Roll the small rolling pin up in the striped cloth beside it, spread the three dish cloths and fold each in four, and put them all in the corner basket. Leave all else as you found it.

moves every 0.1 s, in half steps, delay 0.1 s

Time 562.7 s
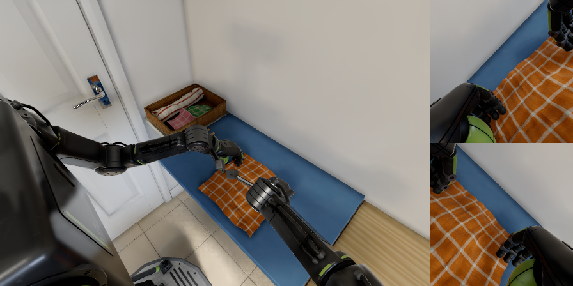C545 R541656337499600500563501577044t515517625i521576626m504576625r487577621l472578609e550581250 L512655374500600501413501450045t515483625i521424625m504424625r487423622l472421609e416626360

hold
R498496499
R498498499 L498500499
R498506499 L496506501
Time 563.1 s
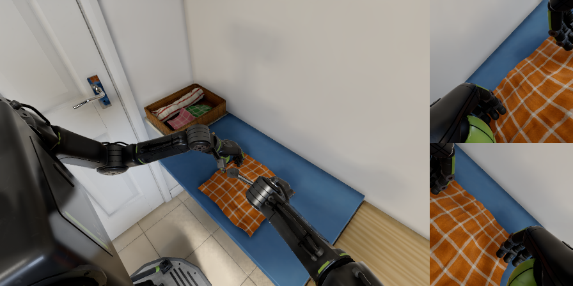C545 R541656337500600500564500577044t515517625i521576626m504576625r487577621l472578609e550582250 L512655374501600501413501450045t515483625i521424625m504424625r487423622l472421609e416626360

R499516497 L492512499
R497518497 L489516501
R497516497 L490514499
R496510499 L492508499
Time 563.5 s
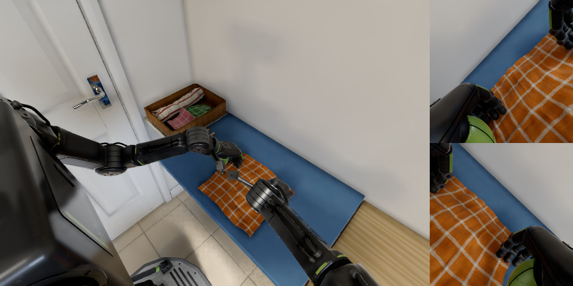C545 R541659337500600500564500577044t515517625i521576626m504576625r487577621l472578609e549584250 L510658374501600501413501450045t515483625i521424625m504424625r487423622l472421609e414627359

L496502499
hold
hold
hold
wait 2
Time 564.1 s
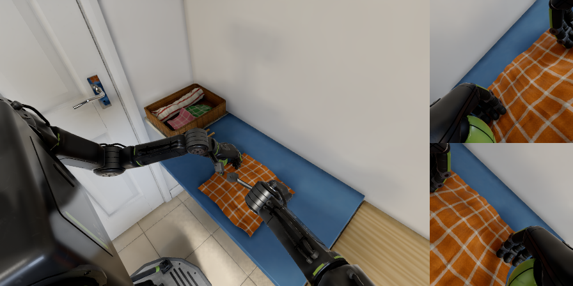C545 R541660337500600500564500577044t515517625i521576626m504576625r487577621l472578609e549584250 L510659374501600501413501450045t515483625i521424625m504424625r487423622l472421609e413627359

R497498501
hold
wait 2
R498504499 L498504499
R498510499 L498510499
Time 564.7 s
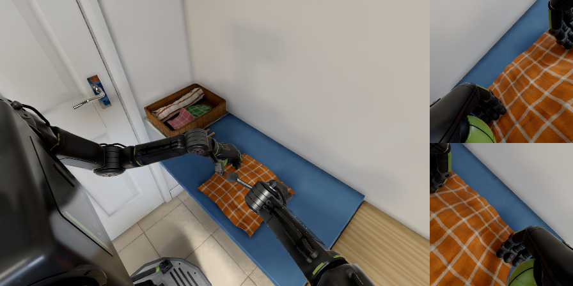C545 R541661337500600500564500577044t515517625i521576626m504576625r487577621l472578609e549584250 L510660374501600501413501450045t515483625i521424625m504424625r487423622l472421609e413627359

R498514499 L498516499
R499514497 L498514499
R499508497
L498504499
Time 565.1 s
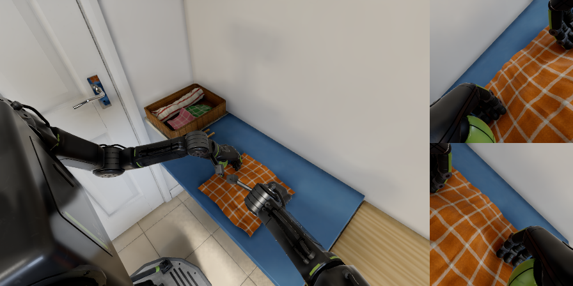C545 R541663337500600500564500577044t515517624i521576626m504576625r487577621l472578609e548586251 L510662374501600501413501450044t514483625i521424625m504424625r487423622l472421609e413627358

Lt501499500
Rm500501500 L498504499
Rt500505500i500495500m500496500r500495500l500494500 Lt501495500i500504500m500505500r500506500l500505500
hold
Ri500495500m500496500r500495500l500495500 Lt501495500i500504500m500505500r500506500l500505500
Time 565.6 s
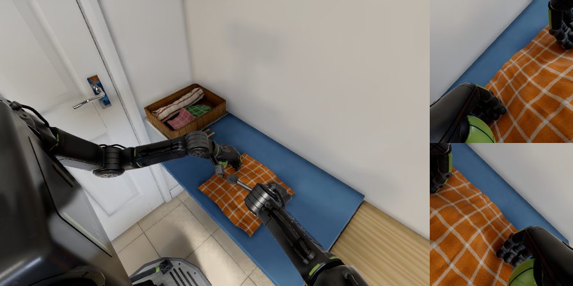C545 R541663337500600500564500577043t515517624i521575626m504576625r487576621l472577609e548586251 L510662374501600501413501450044t514483624i521424625m504425625r487424622l472422609e413627358

Rt500505500i500494500m500496500r500495500l500495500 Lt500495500i500504500m500505500r500506500l500505500
Ri500494500m500496501r500495500l500495500 Lt500495500i500504500m500505500r500506500l500505500
Rt501505500i500494500m500496501r500495500l500495500 Lt500495500i500504500m500505500r500506500l500505500
Rt501506500i500494500m500495500r500495500l500495500 Lt501494500i500504500m500505500r500506500l500505500
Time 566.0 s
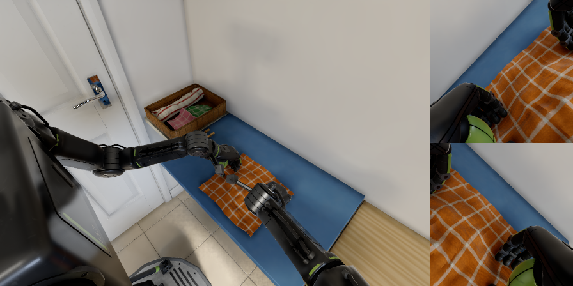C545 R540663337499600500564500577033t514521625i521568626m504570625r487569621l472570609e548586251 L510662374501600501413501450033t514479625i521430625m504432625r487433622l472429609e413627358

Rt500506500i500494500m500495500r500495500l500495500 Lt501494500i500504500m500505500r500506500l500505500
Rt500506500i500494500m500495500r500495500l500495500 Lt501494500i500504500m500505500r500506500l500505500
Rt500506500i500494500m500495500r500495500l500495500 Lt500494500i500504500m500506500r500506500l500505500
Rt500507500i500494500m500495500r500495500l500495500 Lt500494500i500504501m500506500r500506500l500505500
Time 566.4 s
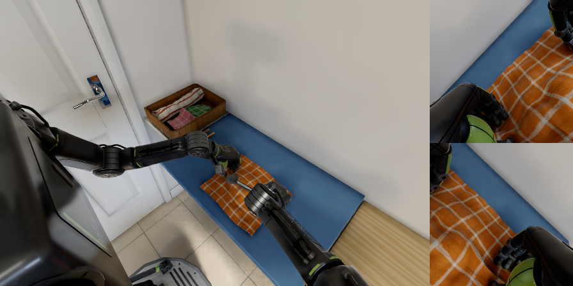C545 R540663337500600500564500577020t514526625i521560626m504563625r488562621l472563609e548586251 L510662374501600501413501450022t515474625i521435625m504439626r487441622l472436609e413627358

Rt501507500i500493500m500495500r500495500l500495500 Lt500494499i500504500m500506499r500506499l500505500
Rt501507499i500493499m500495500r500495500l500495500 Lt500493500i500506500m500506500r500506499l500505500
Rt501507499i500493499m500495500r500495500l501495500 Lt500493500i500507500m500506500r500506500l500505500
Rt500507500i500493499m500495500r500495500l501495500 Lm500506500r500505500l500506500
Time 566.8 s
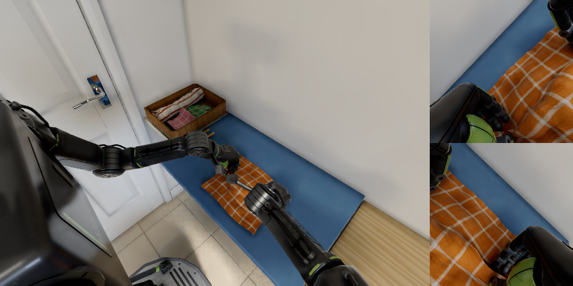C545 R541663337500600500564500577008t515532625i521553626m504557625r487556622l472556609e548586251 L510662374501600501413501450011t515469625i521441626m504445626r487448621l472442609e413627358

Ri500495499m500495500r500495500l500495500 Lt500499499i500507500m500502499r500504500l500506500
R499506497498500499500t500501500m500494500r500495500l500495500 Li500507499l500506500
Rm500494500r500495500 Li500508498
Rt500503499m500496500 Lt500491498i500504498m501504498
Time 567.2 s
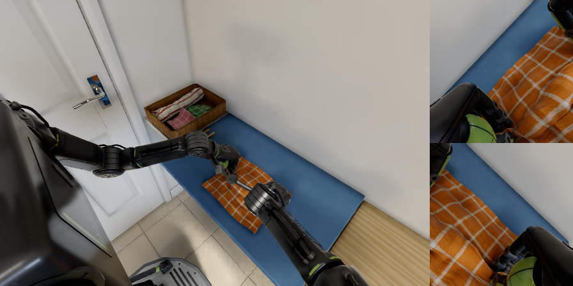C545 R541663338500600500564501577001t515534625i521549625m504551626r487550622l472550609e548586251 L510662374501600501413501450006t515468625i521449626m503445626r487453622l472450610e413627358

Rt501513496i499495498m500499498 Lt501483496i500505498m501506498
Rt502522493i499491496m500498497 Lt502476492i499508496m501508497
Rt502527490i498487495m501496497 Lt502476491i499510495
Lm500506497
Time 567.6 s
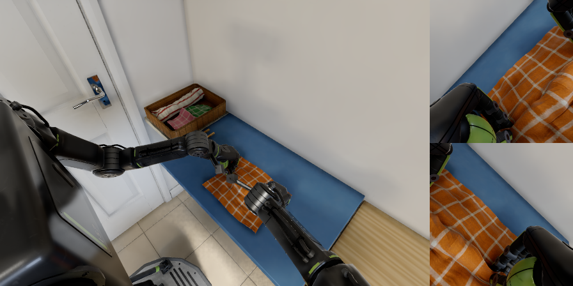C545 R540663338500600499564501577000t515536625i522549625m504551625r487547622l472549609e548586251 L510662374501600501413501450000t515463624i521449625m504448625r487453622l472451609e413627358

Li499512495m500506497
hold
hold
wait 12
R501498496 L497496501
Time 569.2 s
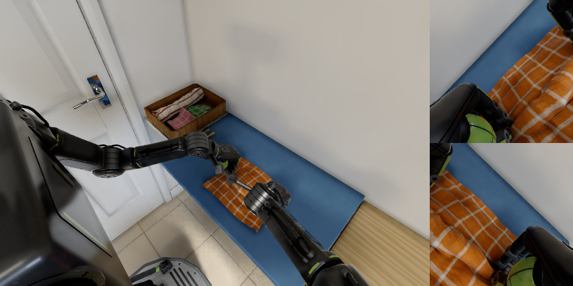C545 R540663338500600499564501577000t514537625i519550626m505551625r487547622l472549609e548586251 L510662374501600501413501450000t515462624i521449626m504449625r487453622l472451609e413627358

R503490497 L497490501e501494509
R504478499 L497478501
R502470501 L498470499
R500466500 L498468499
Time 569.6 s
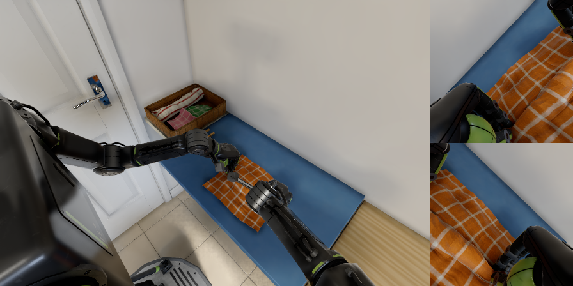C545 R541659338500600499564501577000t514537625i519551626m505551625r487547622l472549609e549584250 L510659375501600501413501450000t515462624i521449626m504449625r487453622l472451609e414626360

R501466503e508478502 L497468501
R503466503 L499468502
R501470503 L499470502
R502476501 L500476500
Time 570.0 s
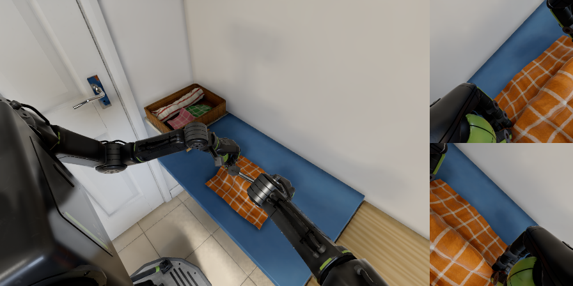C545 R542653338500600499564501577000t514537625i519551626m505551625r487547622l472549609e550580250 L510652375501600501413501450000t515462624i521449626m504449625r487453622l472451609e415625361

R500482500 L500482500
hold
R498494499
L498498499
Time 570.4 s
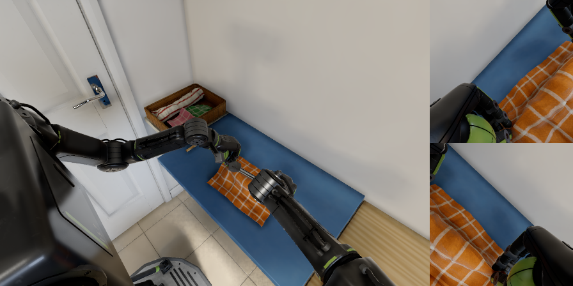C545 R542650338500600499564501577000t514537625i519551626m505551625r487547622l472549609e551579250 L511650375501600501413501450000t515462624i521449626m504449625r487453622l472451609e416625362

hold
R498496499 L498496499
R499486504503500497500 L497484503501498496500
R499472508508500494500 L498470508504498493500
R500456513511500491500 L496456513507498490500
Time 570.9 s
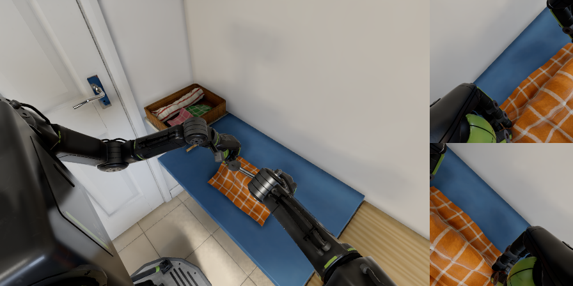C545 R542649339501600501564499577000t514537625i519551626m505551625r487547622l472549609e551579250 L511648376502600501414503449000t515462624i521449626m504449625r487453622l472451609e416625362

R499444516512500489500 L496446518509498486500
R500440521514500490500e504478506 L496442520509500486500
R499444523514500488500 L495444522509500486500
R497462535515500486500 L495460534509498484500
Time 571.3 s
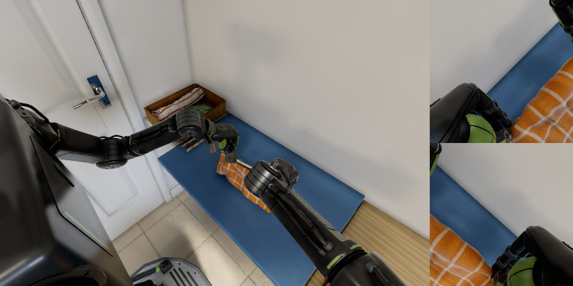C545 R543636344510599512563485576000t514538625i519551626m505551625r487547622l472549609e552575250 L510636380513599509415516449000t515462624i521448626m504449625r487453622l472451609e413623365

R495482549515498486500 L496482547510496482500
R494494557517498487500 L494494557511498480500
R494496559517500487500 L493498561512498481500
R494496559517500487500 L494498559512498481500
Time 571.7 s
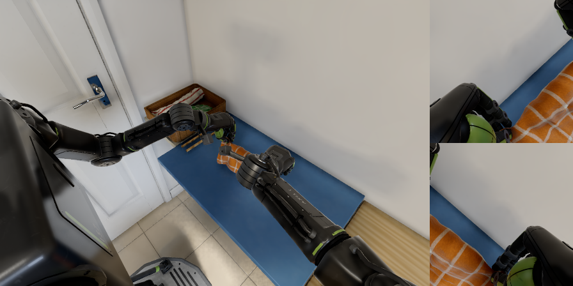C545 R543634354518596522561472574000t514538625i519551626m505551625r487547622l472549609e550577256 L510633391524596516419529449000t515462624i521448626m504449625r487453622l472451609e408623367

R494496557517498487500 L494498557512496481500
R494498557517498487500e480520542 L494496559511496480500
R494498557519500485500e478522543 L494496557510498482500
R496498553517500487500e479518539 L495498555512498483500
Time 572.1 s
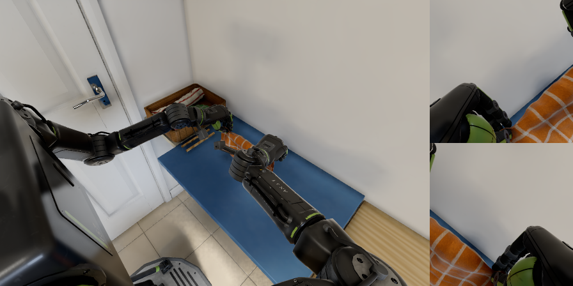C545 R542633370529589535556455569000t514538625i519551626m505551625r487547622l472549609e545583267 L509633406538589525426545451000t515462624i521448626m504449625r487453622l472451609e401622368

R496498547514500488500 L496498547511498485500
R497496537511500491500 L497498537508498488500
R496498526509498492500 L498498527505498491500
R498496512 L498498514504498495500
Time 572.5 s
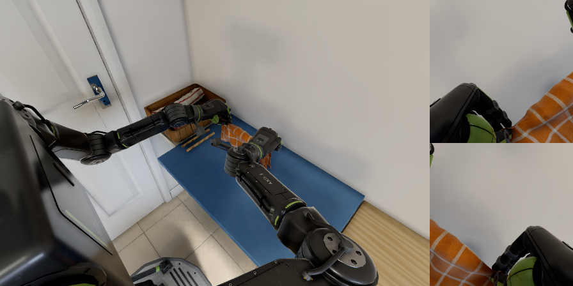C545 R542633379535584542552445566000t514538625i519551626m505551625r487547622l472549609e541587273 L509633415545584531431555453000t515462624i521448626m504449625r487453622l472451609e398622368

R500496500503500499500
hold
hold
R501498498
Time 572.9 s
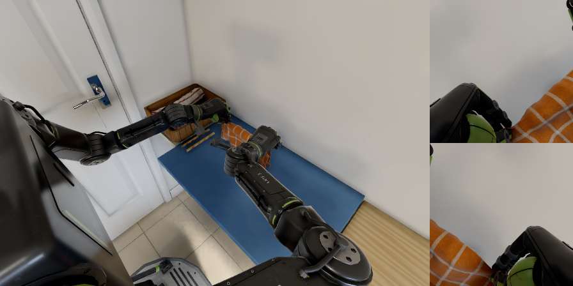C545 R542633379535583543552444565000t514538625i519551626m505551625r487547622l472549609e541587273 L509633415546583532431556453000t515462624i521448626m504449625r487453622l472451609e398622368

hold
L501496496
hold
L501496496
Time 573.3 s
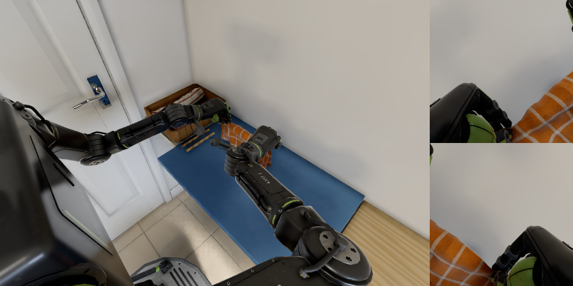C545 R542633379535583543552444565000t514538625i519551626m505551625r487547622l472549609e541587273 L509633415546583532431556453000t515462624i521448626m504449625r487453622l472451609e398622368

hold
hold
hold
hold
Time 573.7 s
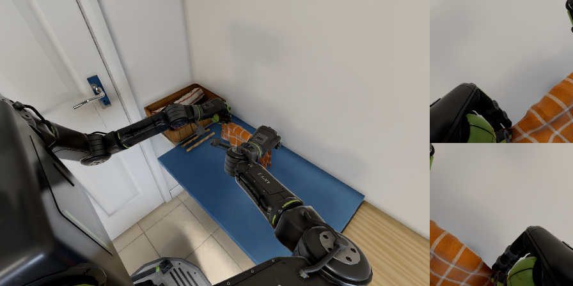C545 R542633379535583543552444565000t514538625i519551626m505551625r487547622l472549609e541587273 L509633415546583532431556453000t515462624i521448626m504449625r487453622l472451609e399622368

hold
hold
hold
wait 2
R494504492 L494502492501500498500
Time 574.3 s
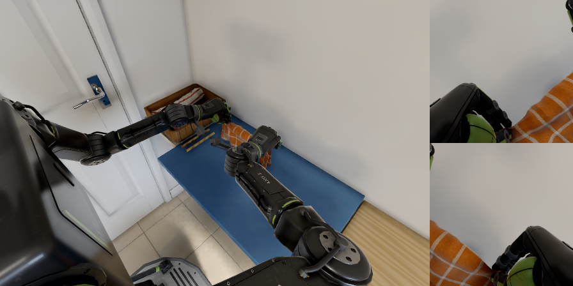C545 R542633379535583543552444565000t514538625i519551626m505551625r487547622l472549609e541587273 L509633415546583532431556453000t515462624i521448626m504449625r487453622l472451609e399622368

R489510488503500499500 L489510488501498498500
R483518482 L483516482503496497500
R479522479503500497500 L479520479503496497500
R478524476505500497500 L478520476503496497500
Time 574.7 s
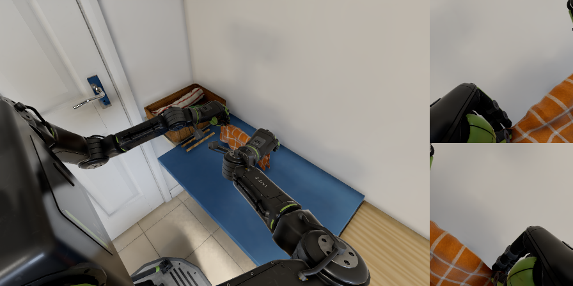C545 R540636377535583544551444565000t514538625i519551626m505551625r487547622l472549609e540589272 L507635413546582533433557453000t515462624i521448626m504449625r487453622l472451609e397625364

R476524476e494518492 L478520478
R476520476503500499500e496514494 L476520478501498498500
R474516477e494516492 L474518475
R474518475e494516492 L473518473501500498500
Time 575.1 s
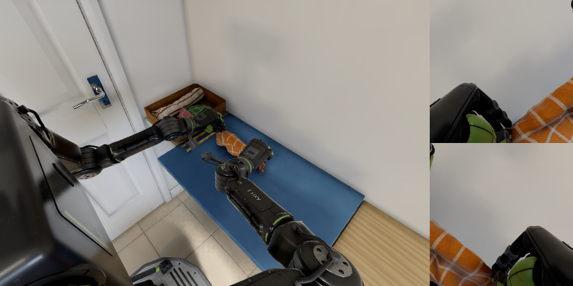C545 R534641372537581546550441563000t514538625i519551626m505551625r487547622l472549609e539594269 L502640408547581535435559452000t515462624i521448626m504449625r487453622l472451609e391629355

R474516475501500498500 L474514475
R472516474 L474516475
R474516475 L474516475503500499500
R474520475502500501500 L474518475
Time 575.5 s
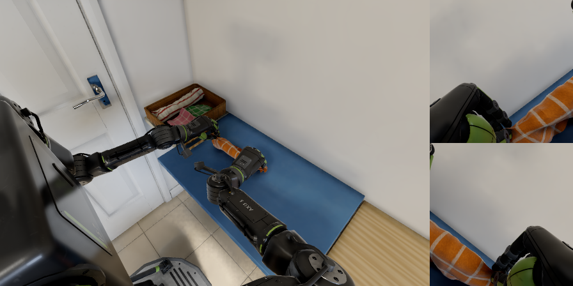C545 R529645367537580546550441563000t514538625i519551626m505551625r487547622l472549609e538598267 L496644403548580535435560453000t515462624i521448626m504449625r487453622l472451609e385630349

R476520476503500499500 L476518478501500498500
R476520478e491514495 L476518478501500498500
R476520478e492512498 L476522478
R476522478503500499500e491516495 L476522478
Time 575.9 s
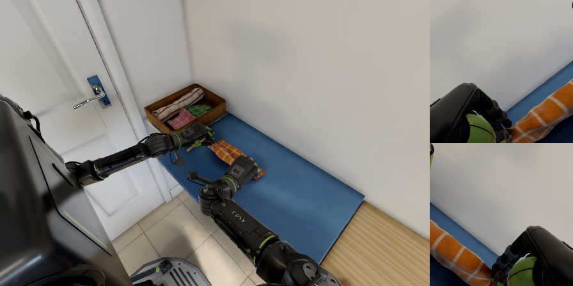C545 R524649362538580547550439562000t514538625i519551626m505551625r487547622l472549609e536601265 L491649398549579536436561453000t515462624i521448626m504449625r487453622l472451609e380631342

R476522476 L476522476501500498500
R476520478 L476520476
R476522478 L476520476
R478520478 L479518479
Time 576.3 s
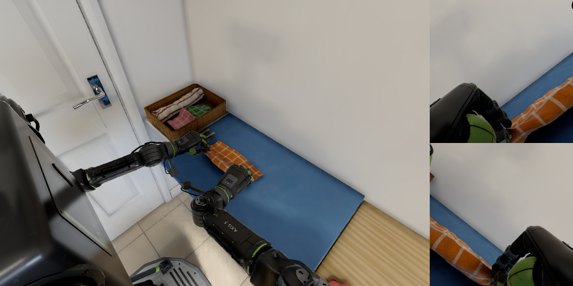C545 R519654358538579548549439562000t514538625i519551626m505551625r487547622l472549609e533606264 L486654394550579537437562453000t515462624i521448626m504449625r487453622l472451609e376632334

R481516481 L481516481
R486512485 L483512486
R489510488 L487508488
R492504493 L494504492
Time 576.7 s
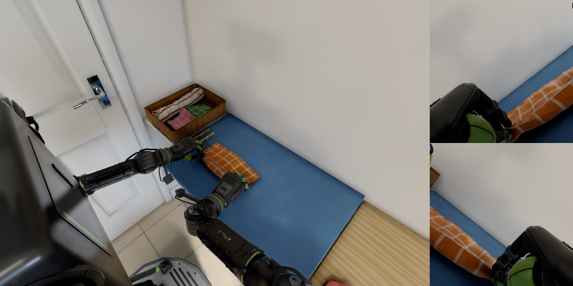C545 R515658355538579548549439562000t514538625i519551626m505551625r487547622l472549609e532608262 L482657391549579537436562453000t515462624i521448626m504449625r487453622l472451609e374631330

hold
hold
R501498498
hold
hold
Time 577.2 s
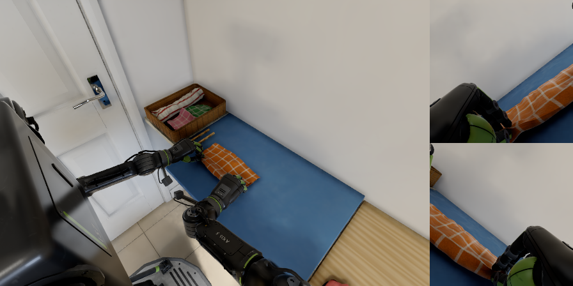C545 R514659354538579548549439562000t514538625i519551626m505551625r487547622l472549609e531609262 L482658390549579536436561453000t515462624i521448626m504449625r487453622l472451609e374631329

hold
R501498496
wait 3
Rt503520492i501488495m500497498r500502500l499502500 Lt502482493i499510496m501503498r500498500l500498500
Rt502507497i502501500m499506500r499511501l499508501 Lt501495498i500499499m500494500r499489501l499493501
Rt501491499i501514500m499512499r499517501l499519501 Lt500509500i500486500m500484501r499478502l499482501
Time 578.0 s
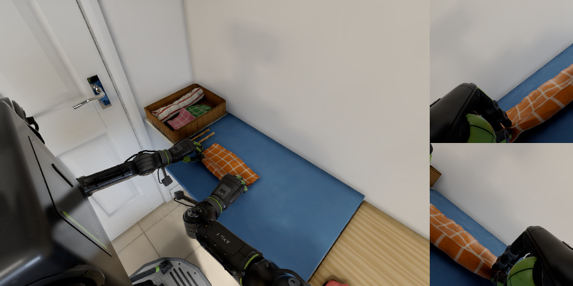C545 R515659354538579548549439562000t515538625i520551626m505551625r487548622l472550609e532608262 L482658390549579536436561453000t515462624i521448626m504448625r487452622l472450609e374631329

Rt500485500i500519500m500517500r500517500l500521500 Lt500515501i499482500m500487500r499479500l500483500
Rt500482501i500518499m500515501r501510499l501514499 Lt499516501i499483500m500486500r501487499l500488499
Rt500491501i500509500m500509501r501508499l501507499 Lt500509501i500492500m500493500l501493499
Lt500503500l501495499
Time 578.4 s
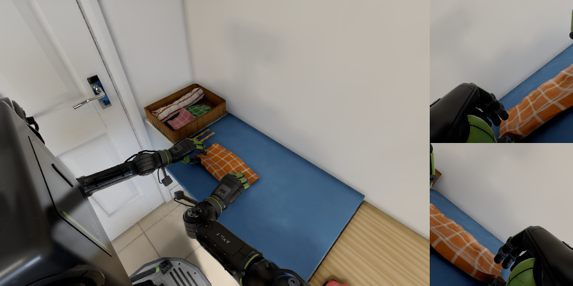C545 R515659354538579548549439562027t515526624i521568626m504567625r487566622l472570610e532608262 L482658390549579536436561453026t515474624i521432625m504434625r486431622l472433610e374631329

hold
Ll500498500
hold
R499498497 L499496497
R497498497e500496506 L497496497
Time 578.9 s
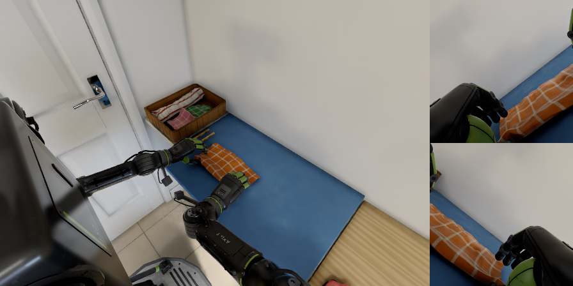C545 R515659354538579548549439562033t515523625i521571626m504571625r488570621l472573609e532608262 L482658390550579537436562453033t515477624i521429625m504430625r487430622l473427609e374631329

hold
R497496497 L497498497
hold
hold
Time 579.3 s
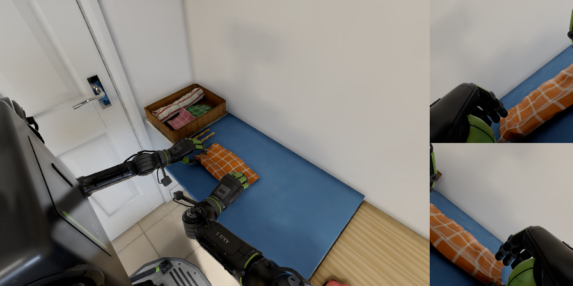C545 R514659353538579548549439562033t515523625i521571626m504571625r488570621l472573609e532608262 L481658389549579536436561453033t515477624i521429625m504430625r487430622l473427609e373631329

R499498497 L499496497
L497496497
L497498497
R499496497
hold
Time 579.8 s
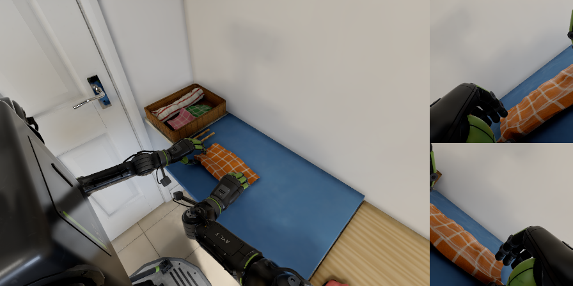C545 R514658353538579548549439562033t515523625i521571626m504571625r488570621l472573609e532608262 L481658389550579536436562453033t515477624i521429625m504430625r487430622l473427609e373631329

hold
hold
R497482491497500501500t500496500i500505500m500505500r500505500l500505500 L497480491t500507500i500493500m500493500r500493500l500493500e492498504
R497464482495498503500 L497462484499498502500e488496511
R509450471492494506500 L511454478496502507500e495494534
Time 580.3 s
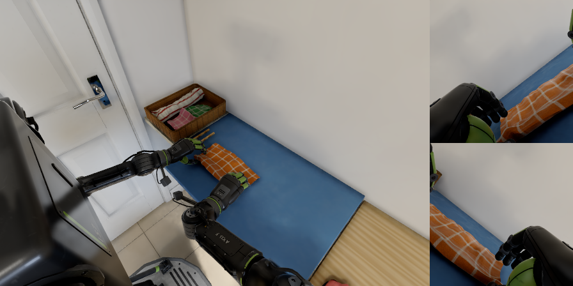C545 R514656352538580547550440563037t515521625i521573626m504573625r488573621l472575609e534606261 L481655388549579536436561453039t515480624i521426626m504426625r487426622l473423609e371631329

R525446462486490510500m500501500r500502500 L529454476494508513500t500502500
R539448458481486513500t500499500 L545458477491514516500
R548452456479484514500e557418440 L555464478488518517500
R549456457479486514500 L555468480490522518500
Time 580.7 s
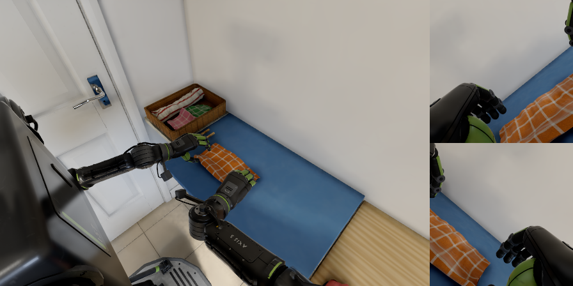C545 R519646344528587540548451573042t515519625i521576626m504576625r488576621l472577609e545593250 L488647384544585529428552454046t515484624i521422625m504423625r487423622l473420609e377629345

R543460459479486512500 L548472482493522517500
R531470468484488510500 L533482488495524515500
R522480476492492506500 L521492494496528513500
R519486481492492504500 L515498500496530511500
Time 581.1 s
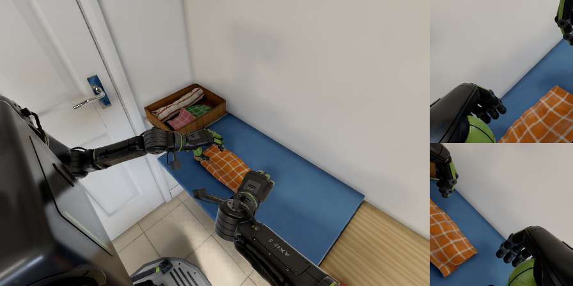C545 R527639337518593531545464582042t515519625i521576626m504576625r488576621l472577609e550582241 L497642380538591519417542463046t515484624i521422625m504423625r487423622l473420609e384626358

R520488483493492502500 L515498500498530512500
R521488481493492502500 L515498500498528512500
R519490479492492504500 L515498500498528512500
R519488479492492504500e505466478 L515496499496530511500
